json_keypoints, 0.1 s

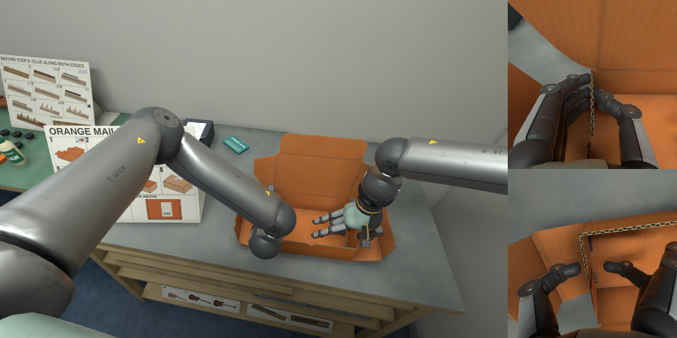R 523 -167 45, 0 0 -100, -5 100 0, 30, tips 0 -25 129, 23 102 130, 0 23 131, -23 100 132. L 581 74 47, 84 8 -54, 6 -100 -6, 0, tips 0 7 144, 23 -9 146, 0 -8 146, -23 -6 147. Base. Camera 127 19 686, 66 16 -73, 24 -97 0
{"right": {"points": [523.4, -166.8, 165.2, 524.6, -192.5, 45.3, 522.0, -142.1, 45.1], "thumb": [0.0, -25.2, 129.2], "index": [23.0, 101.7, 130.0], "middle": [0.0, 23.0, 130.6], "ring": [-23.0, 99.7, 131.7]}, "left": {"points": [480.9, 64.1, 111.8, 582.1, 64.3, 46.5, 580.8, 84.2, 47.7], "thumb": [0.0, 6.8, 143.6], "index": [23.0, -9.5, 146.3], "middle": [0.0, -7.6, 146.3], "ring": [-23.0, -5.9, 146.6]}, "base": [0.0, 0.0, 0.000]}

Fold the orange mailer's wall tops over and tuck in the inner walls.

{"right": {"points": [525.6, -166.9, 186.3, 526.6, -192.5, 66.4, 524.0, -142.1, 66.2], "thumb": [0.0, -25.0, 129.4], "index": [23.0, 102.3, 129.4], "middle": [0.0, 23.2, 130.5], "ring": [-23.0, 103.7, 127.7]}, "left": {"points": [481.6, 64.5, 98.0, 582.3, 65.1, 31.9, 581.1, 85.0, 33.2], "thumb": [0.0, -14.8, 130.6], "index": [23.0, 4.8, 140.7], "middle": [0.0, 7.6, 139.5], "ring": [-23.0, 8.5, 139.2]}}
